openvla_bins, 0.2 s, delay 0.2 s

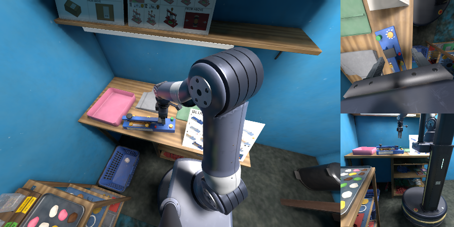R -35 19 699, -1 55 83, -8 83 -55, 78. Base. Head 14 56. Camera 1605, 0 -56 -83

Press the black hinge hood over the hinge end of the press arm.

127 128 128 128 128 128 181 128 128 128 128 128
